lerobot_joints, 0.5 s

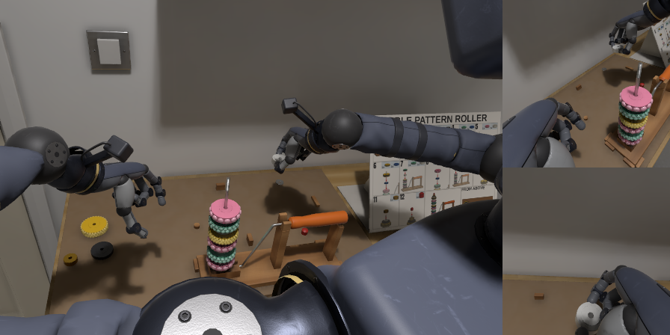R joints 73 37 -80 110 36 -76 109, 591 -76 181, 20 41 -89, 90 -43 1, 18, tips 17 23 107, 17 68 108, 6 45 63, -10 43 56, -22 42 51. L joints 92 79 -98 119 109 -45 10, 442 221 211, -23 -39 -89, -87 50 1, 44, tips 15 -6 121, 15 -87 122, 6 -43 74, -10 -40 66, -21 -39 59. Torso joints 705. Base. Camera -45 266 670, 74 -33 -58, -33 -94 11
{"right_j1.pos": 72.8, "right_j2.pos": 37.4, "right_j3.pos": -79.7, "right_j4.pos": 110.1, "right_j5.pos": 35.8, "right_j6.pos": -76.1, "right_j7.pos": 109.0, "right_grip.pos": 19, "right_thumb_x.pos": 17.2, "right_thumb_y.pos": 23.4, "right_thumb_z.pos": 106.9, "right_index_x.pos": 17.0, "right_index_y.pos": 67.9, "right_index_z.pos": 108.1, "right_middle_x.pos": 6.2, "right_middle_y.pos": 44.7, "right_middle_z.pos": 62.6, "right_ring_x.pos": -9.7, "right_ring_y.pos": 43.0, "right_ring_z.pos": 55.9, "right_little_x.pos": -22.0, "right_little_y.pos": 41.6, "right_little_z.pos": 51.2, "left_j1.pos": 92.3, "left_j2.pos": 78.7, "left_j3.pos": -97.8, "left_j4.pos": 118.8, "left_j5.pos": 108.8, "left_j6.pos": -44.5, "left_j7.pos": 9.8, "left_grip.pos": 46, "left_thumb_x.pos": 15.0, "left_thumb_y.pos": -5.8, "left_thumb_z.pos": 121.0, "left_index_x.pos": 14.7, "left_index_y.pos": -87.3, "left_index_z.pos": 121.9, "left_middle_x.pos": 6.0, "left_middle_y.pos": -43.1, "left_middle_z.pos": 74.4, "left_ring_x.pos": -9.7, "left_ring_y.pos": -40.2, "left_ring_z.pos": 65.6, "left_little_x.pos": -21.4, "left_little_y.pos": -39.4, "left_little_z.pos": 59.2, "t1.pos": 705.3, "forward.pos": 0.0, "left.pos": 0.0, "turn_left.pos": 0.0}

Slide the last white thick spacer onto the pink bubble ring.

{"right_j1.pos": 79.0, "right_j2.pos": 37.0, "right_j3.pos": -78.3, "right_j4.pos": 119.3, "right_j5.pos": 47.8, "right_j6.pos": -72.8, "right_j7.pos": 97.6, "right_grip.pos": 3, "right_thumb_x.pos": 17.2, "right_thumb_y.pos": 35.2, "right_thumb_z.pos": 102.0, "right_index_x.pos": 19.4, "right_index_y.pos": 54.0, "right_index_z.pos": 101.9, "right_middle_x.pos": 6.2, "right_middle_y.pos": 44.7, "right_middle_z.pos": 62.5, "right_ring_x.pos": -9.7, "right_ring_y.pos": 43.2, "right_ring_z.pos": 55.7, "right_little_x.pos": -21.4, "right_little_y.pos": 40.8, "right_little_z.pos": 51.4, "left_j1.pos": 92.4, "left_j2.pos": 78.7, "left_j3.pos": -97.8, "left_j4.pos": 118.8, "left_j5.pos": 108.7, "left_j6.pos": -44.6, "left_j7.pos": 9.9, "left_grip.pos": 47, "left_thumb_x.pos": 15.1, "left_thumb_y.pos": -5.8, "left_thumb_z.pos": 120.9, "left_index_x.pos": 14.8, "left_index_y.pos": -86.7, "left_index_z.pos": 122.1, "left_middle_x.pos": 6.0, "left_middle_y.pos": -43.1, "left_middle_z.pos": 74.6, "left_ring_x.pos": -9.8, "left_ring_y.pos": -40.1, "left_ring_z.pos": 65.5, "left_little_x.pos": -21.1, "left_little_y.pos": -39.2, "left_little_z.pos": 59.3, "t1.pos": 705.0, "forward.pos": 0.1, "left.pos": 0.0, "turn_left.pos": 0.0}
